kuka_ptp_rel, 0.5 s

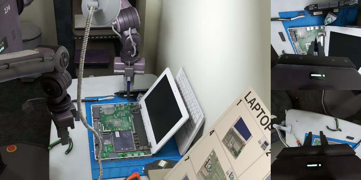R joints 115 43 -120 128 -69 7 -48, 366 -161 150, 0 0 -100, -64 77 0, 26. L joints 107 36 -120 97 -69 11 -108, 497 180 128, 0 0 -100, 98 20 0, 11. Torso joints 558. Base. Camera 718 -893 916, -14 79 -59, 98 21 4

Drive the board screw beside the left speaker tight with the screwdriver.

R: PTP_REL {A1 -0.24, A2 -0.07, A3 -0.15, A4 -0.13, A5 0.16, A6 -0.26, A7 -0.08}
L: PTP_REL {A1 -0.92, A2 3.67, A3 3.73, A4 6.96, A5 -3.05, A6 -3.05, A7 63.60}
L: GRIP(0.0)
SET_torso({t1 1.7})
